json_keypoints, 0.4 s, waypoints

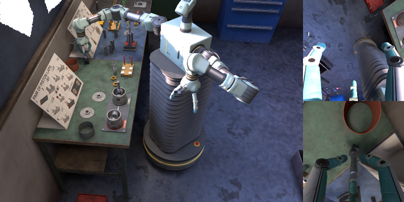R 436 -626 110, 0 0 -100, -42 -91 0, 36, tips 0 -26 146, 22 13 146, -23 13 146. L 305 366 385, 0 0 -100, 72 -70 0, 142, tips 0 82 147, 71 -41 147, -71 -41 147. Base. Camera 1019 1019 1390, -41 -54 -73, -81 58 2
{"right": {"points": [436.4, -626.5, 229.5, 447.9, -600.6, 109.6, 424.6, -651.4, 109.4], "thumb": [0.0, -25.7, 146.2], "index": [22.4, 12.5, 146.1], "middle": [-22.7, 13.3, 146.1]}, "left": {"points": [304.8, 366.3, 505.3, 362.8, 309.9, 385.2, 246.7, 423.0, 385.4], "thumb": [0.0, 82.0, 146.6], "index": [71.1, -41.0, 146.5], "middle": [-71.1, -41.0, 146.5]}, "base": [0.0, 0.0, 0.000]}

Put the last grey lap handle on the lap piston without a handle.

{"right": {"points": [436.6, -626.8, 226.8, 447.2, -603.5, 106.8, 426.1, -649.2, 106.7], "thumb": [0.0, -21.7, 146.2], "index": [18.4, 10.5, 146.1], "middle": [-19.8, 11.3, 146.1]}, "left": {"points": [304.5, 366.5, 505.3, 362.6, 310.1, 385.3, 246.5, 423.2, 385.4]}, "base": [0.0, -0.2, 0.000]}
